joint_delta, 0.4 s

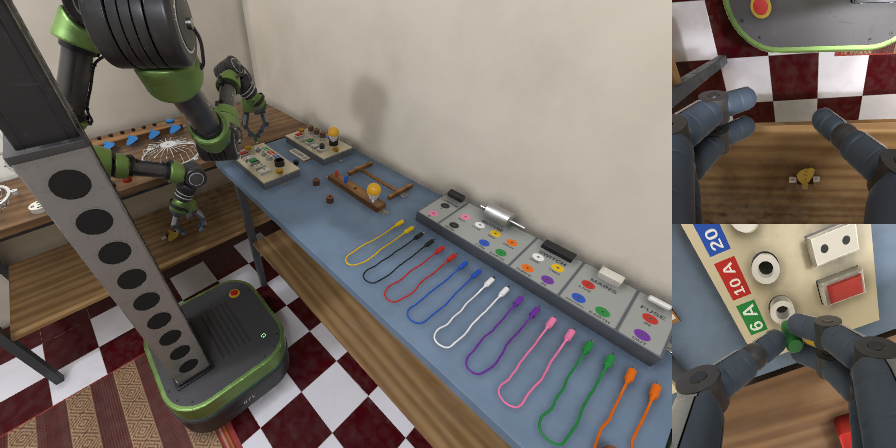R joints -57 32 80 -34 -98 -117, 446 240 903, -8 2 -100, -96 25 8, 1, tips 0 -7 145, 12 11 146, -12 12 146. L joints -7 -39 104 0 -104 0, 104 219 619, 0 0 -100, -99 12 0, 40, tips 0 29 145, 12 -28 147, -12 -28 146. Torso joints 596. Base. Camera -31 -824 1413, 48 59 -65, 77 -64 0

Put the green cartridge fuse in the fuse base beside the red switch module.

R500497495502507505499t500503499i500498499m500498499 L501500500499500499501t500500500i500500500m500500500 B500500500
